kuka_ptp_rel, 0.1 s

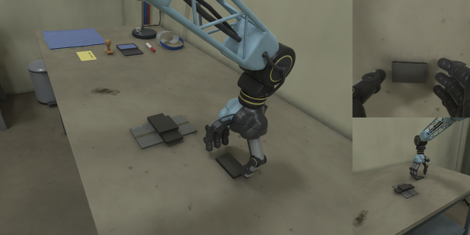R joints 16 72 16 50 -16 60 -93, 953 -138 876, 0 2 -100, -1 100 2, 96, tips 0 -62 176, 30 58 178, 0 58 178, -30 58 178. Torso joints 593. Camera 559 -428 1315, 46 67 -58, 86 -51 9

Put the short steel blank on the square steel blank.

PTP_REL {A1 -0.03, A2 0.37, A3 -0.04, A4 -0.13, A5 -0.03, A6 -0.23, A7 -0.01}
GRIP(97.0)
